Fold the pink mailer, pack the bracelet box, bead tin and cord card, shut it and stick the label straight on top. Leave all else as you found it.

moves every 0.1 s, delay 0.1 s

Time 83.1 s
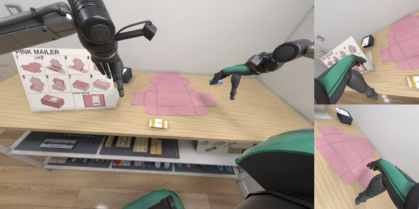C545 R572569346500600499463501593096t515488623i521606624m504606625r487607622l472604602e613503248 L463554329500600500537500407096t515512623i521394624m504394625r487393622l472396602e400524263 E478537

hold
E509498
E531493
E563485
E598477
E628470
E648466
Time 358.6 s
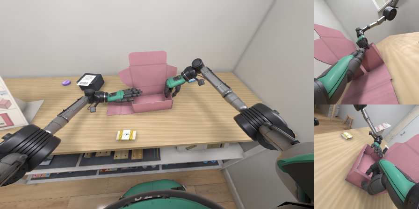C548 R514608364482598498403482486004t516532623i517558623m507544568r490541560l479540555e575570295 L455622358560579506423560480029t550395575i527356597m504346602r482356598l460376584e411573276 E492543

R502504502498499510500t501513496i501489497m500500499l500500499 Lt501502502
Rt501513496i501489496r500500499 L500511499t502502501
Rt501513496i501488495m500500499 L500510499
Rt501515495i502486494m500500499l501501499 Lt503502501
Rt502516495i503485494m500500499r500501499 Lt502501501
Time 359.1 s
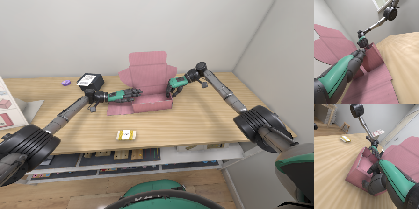C548 R515609364471596496405471485000t516536622i516555623m507544567r490542559l478540554e575572294 L455622358560580507423560480029t550395575i527356597m504346602r482356598l461378586e411573276 E492543

Rt502517494i503484493m500500499
R497504501t502518494i503483493m500501499r500501499l500500499 Ll499506506
R497507500500501500500t502519493i503482492m500501499r500500499 Lt500500501
R497508500t502520492i503481491m500500499l500500499
R497510500499501499500i504480490m500500499r500500499 Ll498505505
R496512500499500497500t503521491i504479489m500500499 Lt501501500
R496513499500500495500i502477488m500500499r500501499l500501499 L499510499
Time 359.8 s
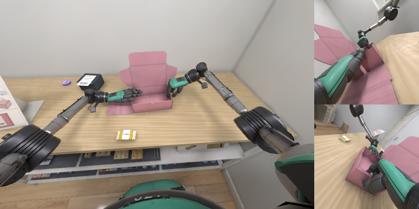C548 R515609364471596497405471487000t516538622i519556624m507545565r490542558l478541552e575573294 L455622358560580507423560480028t550395575i527356597m504346602r482356598l460378586e410573276 E492543

R495514499500500493500t503522490m500500499 Lt502501500
R495515500500500491500 Lt502501501
R495516500500500490500 Lt501501501l500505506
R495517500500500490500 Lt501501501
R495517500500500490500 L500511501
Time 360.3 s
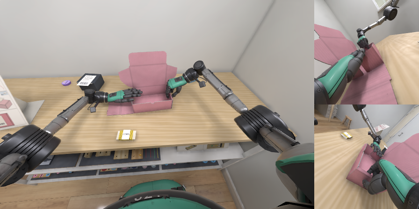C548 R515610364482598499403482487000t515538621i516555623m507545563r490543557l478542551e575572295 L455622358560580507423560479028t549394574i527356597m504346602r482356598l459377585e410573277 E492543

R495518500500499490500 L500511501l501505506
R495518500500499490500
R495518500499500490500
R496518500499500490500
R496518500499500491500
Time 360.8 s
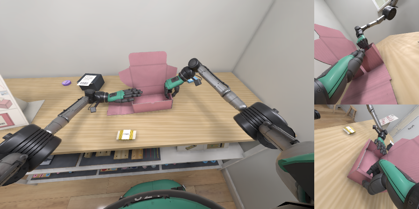C548 R514610364497600502401497487000t515536622i517554622m507545562r490543557l478542551e574570296 L455622358560580507423560480028t549395574i527356597m504346602r482356598l460375583e411573277 E492543

R497517500499499494500 Ll500506507
hold
Ll500507507
hold
hold
